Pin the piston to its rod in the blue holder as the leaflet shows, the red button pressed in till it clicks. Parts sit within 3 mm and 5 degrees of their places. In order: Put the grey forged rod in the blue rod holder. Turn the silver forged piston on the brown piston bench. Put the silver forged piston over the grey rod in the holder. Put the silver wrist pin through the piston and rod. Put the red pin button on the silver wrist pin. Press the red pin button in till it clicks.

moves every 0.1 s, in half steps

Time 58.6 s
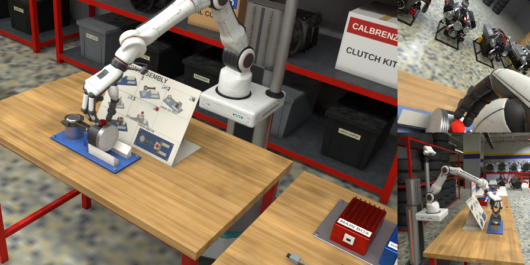C530 R426712632501600500417501445025t522542677i534589678m509587678r486561579l469559572e524615721

R472482482i500508500l500498504
R468492480t500496500r500497510l501497508
R473496483498500501500l500499505
R487498490m500500499r500500505l500500505
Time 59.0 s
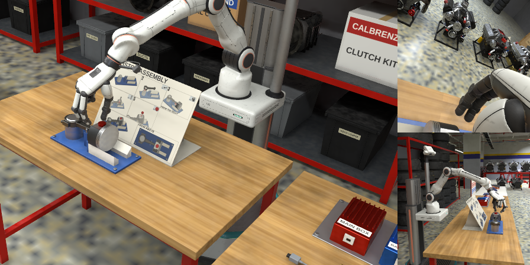C530 R420710628501600500417501445040t522535677i534597678m509598679r486558589l469556580e519619718

Rr500500503l500500502
Rr500500503l501500502
Rt499500500l501500502
Rr500499502l501500502
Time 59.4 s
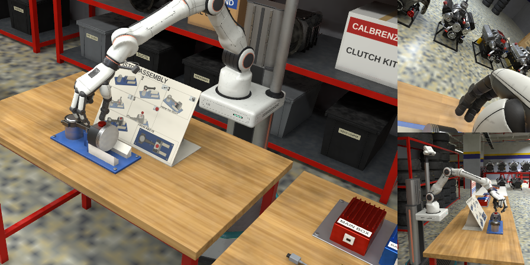C530 R419710627500600500417500445040t522536677i534597678m509597678r486558593l470556583e519619718

R500504503
R500510503500500503500l500499501
R500516503l500499501
R501516502
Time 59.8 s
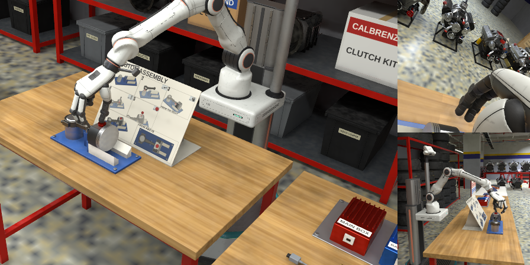C530 R419712628499600500417499445040t521535677i534597678m509597678r486557594l470555584e519620717

R501516502
R501520502
R501520502
Rt501501500
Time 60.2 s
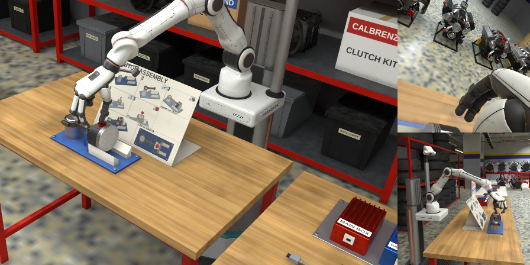C530 R419713627500600500417500445040t520535676i534597678m509597678r486557594l470555585e518620717

hold
hold
R501504504t502494500i500506500m500506500
R501486504t502487500i500512500m500512500
R504450505t502478500i500516500m500516500
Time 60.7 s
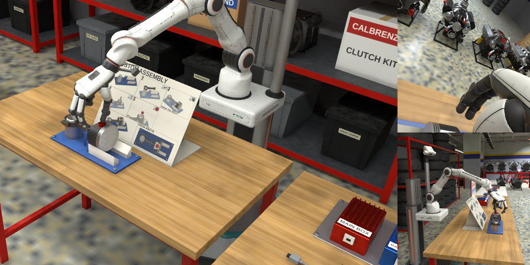C530 R419711628500600500417500445057t522527676i534605678m509606678r486557594l470555585e519620717

R510414510t500480500i500517500m500517500
R521402519t499487500i500514500m500514500
R530408527
R538422534
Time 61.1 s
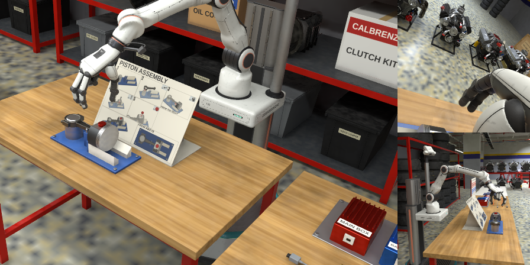C530 R424691632498600499417498445090t521511676i534622678m509622678r486557594l470555585e525614723

R542436538
R534456532
R522474523
R510490512
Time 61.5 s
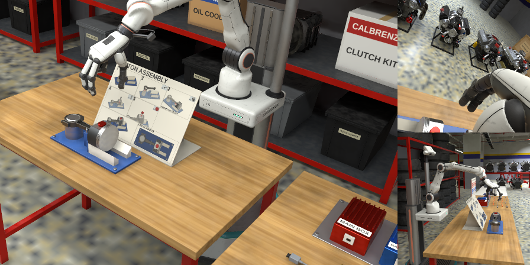C530 R430683638498600499417498445090t521510676i534622678m509622678r486557594l470555585e532608730

hold
hold
hold
hold
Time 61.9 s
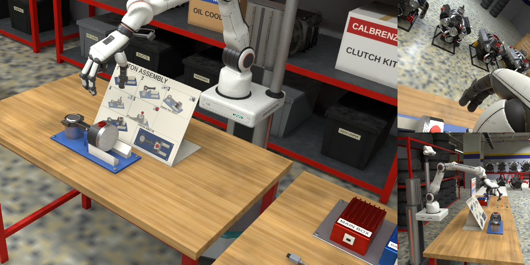C530 R430683638499600500417499445090t521510676i534622678m509622678r486557594l470555585e532608730

hold
hold
hold
hold
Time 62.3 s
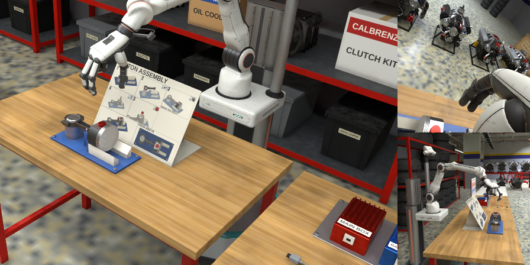C530 R430683638499600500417499445090t521510676i534622678m509622678r486557594l470555585e532608730

hold
hold
hold
hold
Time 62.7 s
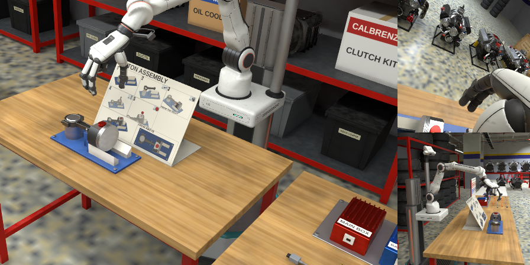C530 R430683638499600500417499445090t521510676i534622678m509622678r486557594l470555585e532608730

done
